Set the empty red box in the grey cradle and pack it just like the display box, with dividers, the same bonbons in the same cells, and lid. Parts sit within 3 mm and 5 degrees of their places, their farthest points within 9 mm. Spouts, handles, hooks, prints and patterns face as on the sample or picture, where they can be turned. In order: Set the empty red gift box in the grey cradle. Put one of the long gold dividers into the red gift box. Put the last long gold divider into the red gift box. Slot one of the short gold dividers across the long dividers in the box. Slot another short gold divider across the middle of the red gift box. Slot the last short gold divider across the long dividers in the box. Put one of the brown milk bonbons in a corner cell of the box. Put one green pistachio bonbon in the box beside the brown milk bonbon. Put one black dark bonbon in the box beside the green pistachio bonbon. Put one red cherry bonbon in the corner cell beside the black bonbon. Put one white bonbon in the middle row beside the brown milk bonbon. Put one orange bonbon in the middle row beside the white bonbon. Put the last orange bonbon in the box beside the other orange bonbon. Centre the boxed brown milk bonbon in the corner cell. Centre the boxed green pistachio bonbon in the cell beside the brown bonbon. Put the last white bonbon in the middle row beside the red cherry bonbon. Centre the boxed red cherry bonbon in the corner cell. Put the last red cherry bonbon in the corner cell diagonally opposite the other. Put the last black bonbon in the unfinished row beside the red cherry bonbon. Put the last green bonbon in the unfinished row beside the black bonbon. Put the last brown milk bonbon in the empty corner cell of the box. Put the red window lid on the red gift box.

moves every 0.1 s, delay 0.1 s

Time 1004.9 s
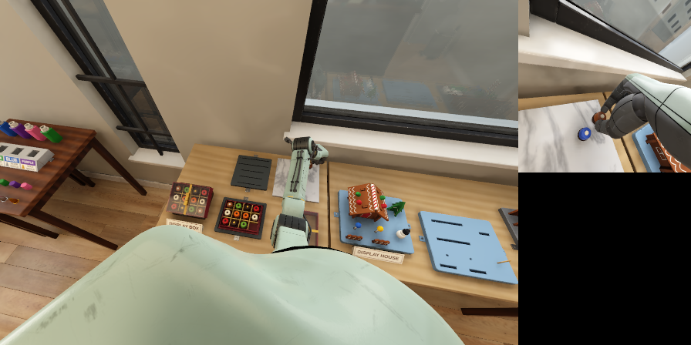C556 R560705393500600501582500557009t520536649i521575651m508553581r487549572e520654288 E544556

R464496461
R464498461499500500500
R464499461
R463500461r500501499
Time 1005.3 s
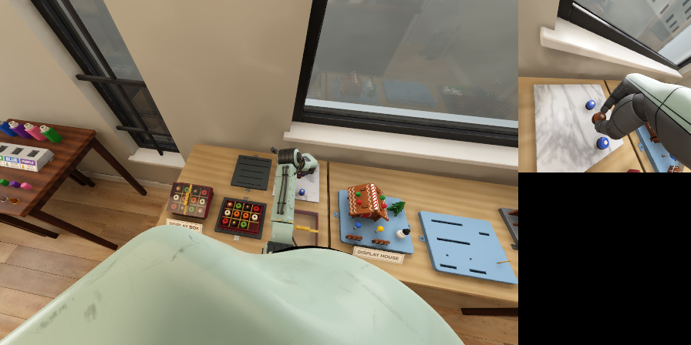C556 R546704379500600501582499557009t520536649i521575650m508553580r487549572e513662271 E544556

R463500461
R464500461
R463501461
R464502462
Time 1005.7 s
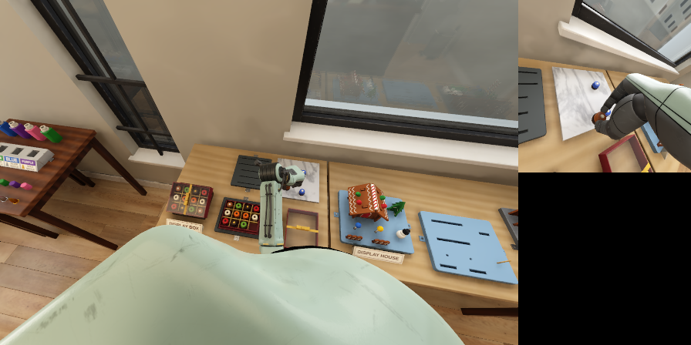C556 R528703360501600501582499557009t520536649i521575650m508553580r487550571e509666255 E544556

R464502462
R463502461
R463503461
R464504461
